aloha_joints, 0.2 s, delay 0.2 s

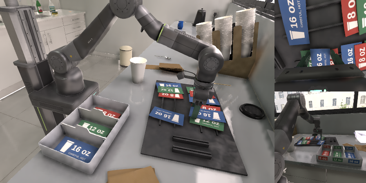R joints 0 58 49 0 73 2, 728 -62 27, 0 0 -100, 3 100 0, 69. Torso joints 450. Base. Camera 629 -626 448, -22 80 -55, 96 29 4
[-0.003, 1.005, 0.858, 0.003, 1.279, 0.028, 0.63, 0.450, 0.000, 0.000, 0.000]

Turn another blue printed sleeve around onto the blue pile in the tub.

[-0.002, 0.979, 0.839, 0.003, 1.325, 0.076, 0.61, 0.450, 0.000, 0.000, 0.000]
